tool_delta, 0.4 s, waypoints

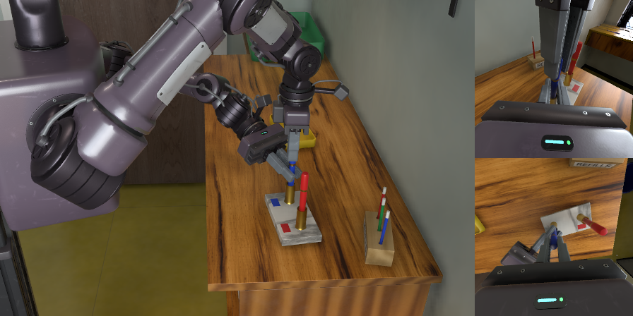R 120 595 980, 0 100 0, -3 0 -100, 13. L 123 647 977, 61 36 -70, -75 0 -66, 11. Base. Camera 740, 0 53 85, 100 -1 0

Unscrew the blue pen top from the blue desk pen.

R500500502501500505515 L497500500500500500489
